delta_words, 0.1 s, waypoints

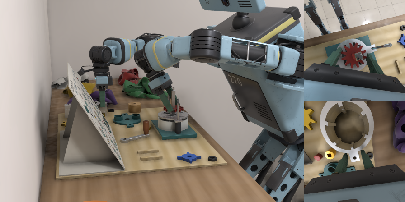R -214 474 1804, 0 100 0, -15 0 99, 40. L 76 430 1583, 47 87 -17, -32 -1 -95, 75. Base. Camera 536, 0 25 97, 100 1 0

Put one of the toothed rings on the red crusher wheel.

R down 1 tipaway 0 close 40 L down 10 tipright 1 close 9 B500500500
